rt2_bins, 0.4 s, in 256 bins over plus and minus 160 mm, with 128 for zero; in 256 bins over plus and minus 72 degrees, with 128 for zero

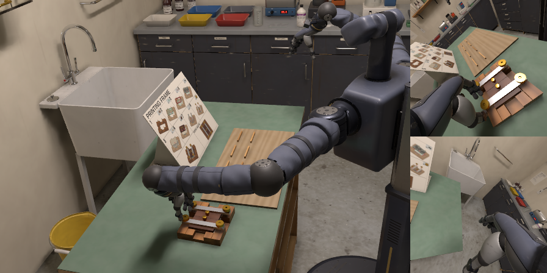R 537 -246 293, 0 0 -100, 100 0 0, 96, tips 15 -12 123, 21 106 124, 4 106 125, -13 107 122, -28 104 102. L 313 619 72, -2 1 -100, -44 90 2, 34, tips 16 -22 124, 24 -71 125, 6 -71 126, -10 -41 63, -22 -40 57. Base. Camera -607 1228 966, 68 -54 -50, -65 -75 -8

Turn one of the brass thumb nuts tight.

0 128 128 128 128 128 128 0 128 128 128 128 128 128 128 128 128 128 128 128 128 128 128 128 128 136 128 127 203 166 128 128 128 128 128 128 128 128 128 128 130 129 128 128 129 128 128 128
